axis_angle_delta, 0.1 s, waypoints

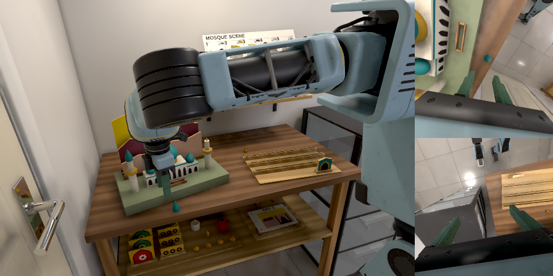R 340 -132 279, 0 0 -100, 0 100 0, 110. L 280 606 91, 0 -1 -100, -98 -22 1, 40. Base. Camera -337 633 513, 88 -23 -41, -28 -96 -5

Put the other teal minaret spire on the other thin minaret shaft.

right position: 0.0 0.0 -0.1
left position: -0.1 -1.4 -1.6; rotation: -0.39 -0.19 0.90 0.9
base: 0.0 0.0 0.0
